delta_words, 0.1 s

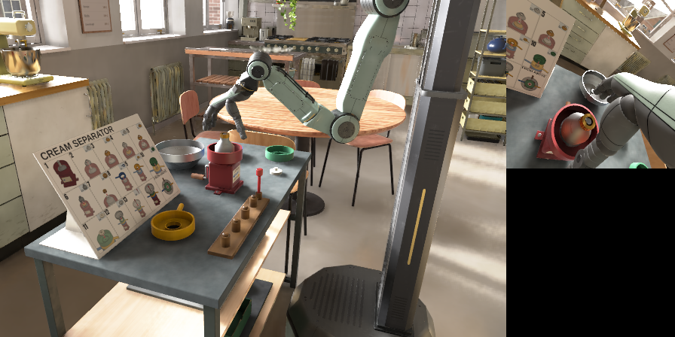R -87 393 1281, 0 100 -1, -81 0 59, 115, tips 19 -25 141, 27 137 142, 5 137 143, -16 137 139. Base. Camera 599, 1 38 93, 100 -3 0

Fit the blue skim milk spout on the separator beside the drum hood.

R left 1 cw 17t500503501i500497502m500497502r500497502 B500500500
